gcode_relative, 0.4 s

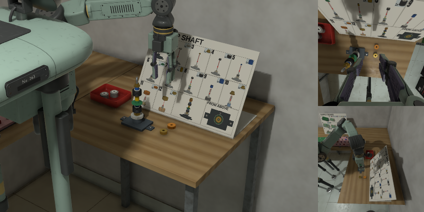R 639 -98 197, 0 -1 -100, 11 -99 1, 43. Base. Camera -683 -969 953, 73 49 -48, 56 -83 1

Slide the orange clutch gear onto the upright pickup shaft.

G91 G1 X12.0 Y-26.0 Z-89.5 A0.1 B-0.2 C-3.5 S43.5
